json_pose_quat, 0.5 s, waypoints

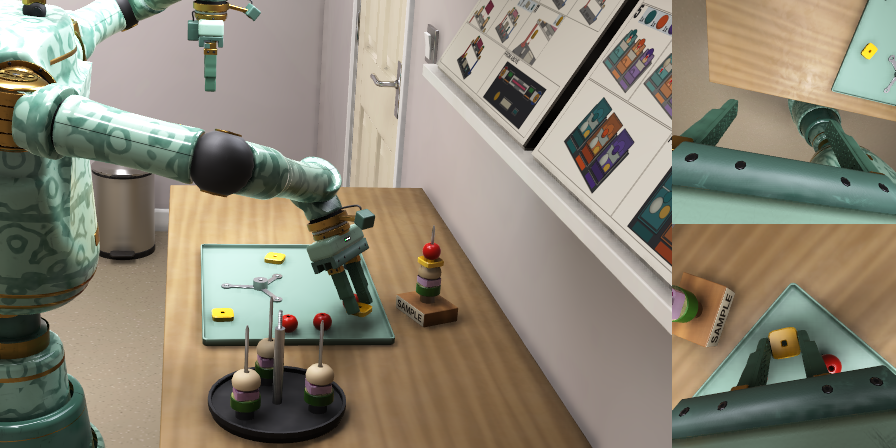R 589 -174 46, 37 -27 -89, -59 -81 0, 35. L 348 342 302, 0 0 -100, 0 -100 0, 110. Base. Camera 312 -1795 771, 13 93 -34, 99 -12 5
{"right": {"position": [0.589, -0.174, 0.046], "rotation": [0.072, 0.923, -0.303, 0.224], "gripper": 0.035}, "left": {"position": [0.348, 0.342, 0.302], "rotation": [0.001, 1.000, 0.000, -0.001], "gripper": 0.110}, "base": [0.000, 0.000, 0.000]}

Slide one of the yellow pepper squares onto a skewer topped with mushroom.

{"right": {"position": [0.531, -0.251, 0.102], "rotation": [0.041, 0.957, -0.171, 0.232], "gripper": 0.025}, "left": {"rotation": [0.000, 1.000, 0.001, 0.000]}}
